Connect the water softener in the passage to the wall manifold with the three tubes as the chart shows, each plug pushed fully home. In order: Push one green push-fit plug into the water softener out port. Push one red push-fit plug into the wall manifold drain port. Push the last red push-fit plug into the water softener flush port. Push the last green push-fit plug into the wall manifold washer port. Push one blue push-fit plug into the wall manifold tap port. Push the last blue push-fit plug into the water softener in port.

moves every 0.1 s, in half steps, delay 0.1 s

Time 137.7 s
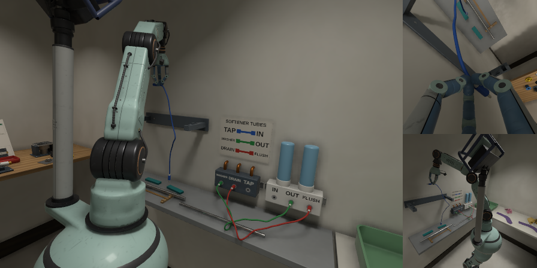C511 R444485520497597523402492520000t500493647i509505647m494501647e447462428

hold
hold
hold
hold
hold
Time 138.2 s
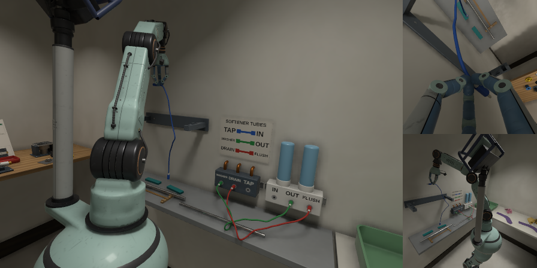C511 R444485520497597523402492520000t500493647i509505647m494501647e447462428

hold
hold
hold
hold
hold
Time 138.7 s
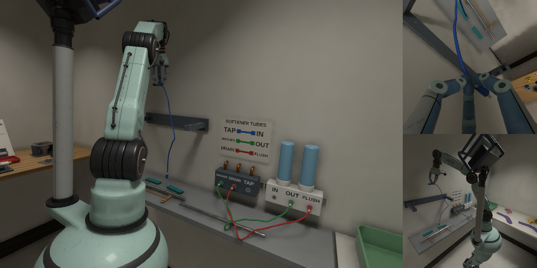C511 R444485520497597523402492520000t500493647i509505647m494501647e447462428

hold
hold
hold
hold
hold
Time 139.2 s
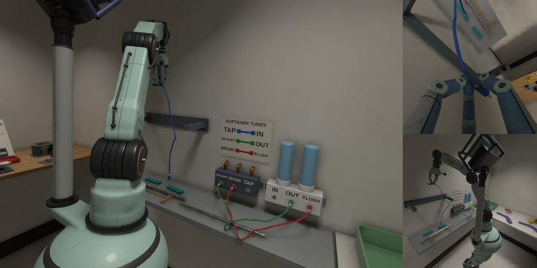C511 R444485520497597523402492520000t500493647i509505647m494501647e447462428

hold
hold
hold
hold
hold
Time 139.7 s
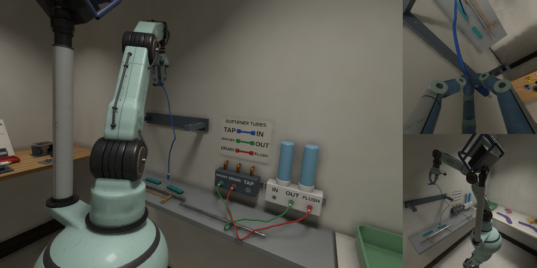C511 R444485520497597523402492520000t500493647i509505647m494501647e447462428

hold
hold
hold
hold
hold
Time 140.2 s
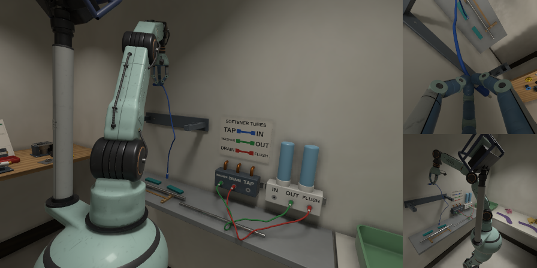C511 R444485520497597523402492520000t500493647i509505647m494501647e447462428

hold
hold
hold
hold
hold
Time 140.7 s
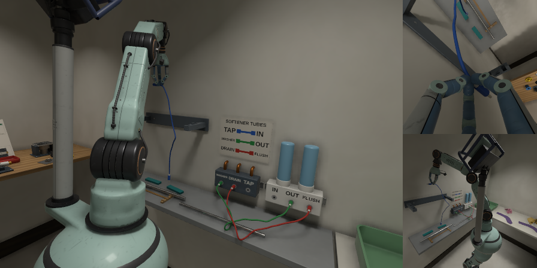C511 R444485520497597523402492520000t500493647i509505647m494501647e447462428

R500494494502506500500
R501488488503512503500
R501480482507520506500
R502476478508526508500
R503472474508528510500
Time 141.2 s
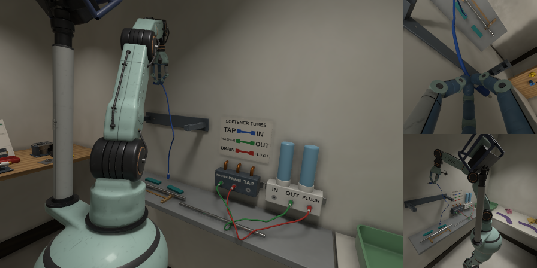C511 R444483519497597525404490526000t500493647i509505647m494501647e447460424

R503472472508530510500
R503470472510532511500
R504468470510534511500
R513468466510534511500
R524472461508534508500
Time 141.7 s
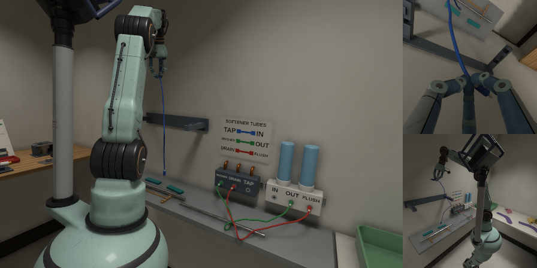C511 R445475511496594535419477553000t500493647i509505647m494501647e448455411

R541472453509534506500
R556472444509534504500
R569476439510530502500
R580482438508526500500
R584486439507524498500
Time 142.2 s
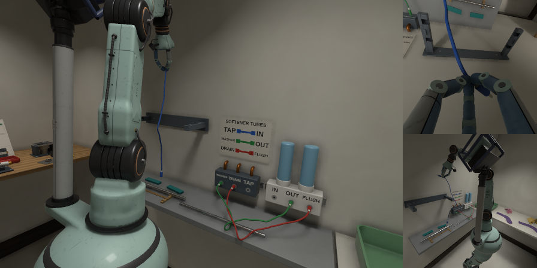C511 R457467497503590544440466573000t500493647i509504647m494501647e449451394

R585486441505524497500
R586488446503520497500
R590490447501518494500
R591494449500516494500
R593494452498514491500
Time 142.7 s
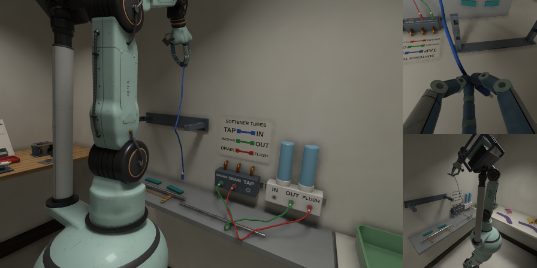C511 R481464482513587547455463581000t500493647i509504647m494501647e446450381

R593496458496510491500
R597498461494508490500
R599502461494508490500
R599502461495508488500
R599500461495508488500
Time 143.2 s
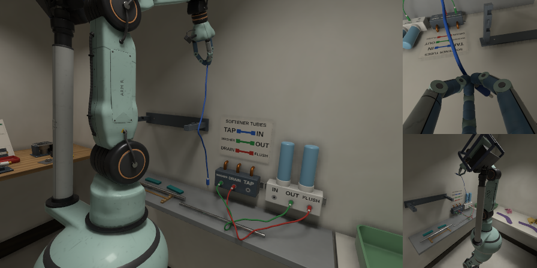C511 R507463470524587543460468586000t500493647i509504647m494501647e444450384

R596502463492508490500
R596504463492506490500
R598508465494506490500
R597516467492504492500
R597524467491502494500
